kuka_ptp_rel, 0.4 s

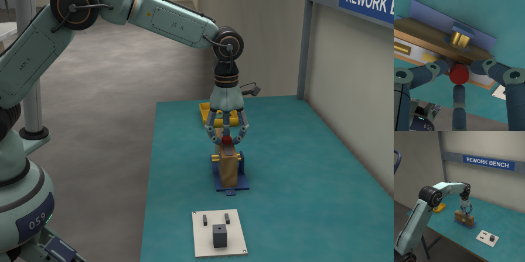R joints -23 30 74 -5 66 99, 523 216 125, 1 0 -100, 27 -96 0, 35, tips 0 -26 147, 22 13 146, -22 13 146. Torso joints 174. Base. Camera 747 -661 577, -30 85 -43, 95 32 -3

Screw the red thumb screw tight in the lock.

PTP_REL {A1 -0.12, A2 0.11, A3 -0.16, A4 -0.24, A5 0.21, A6 -47.41}
GRIP(35.5)
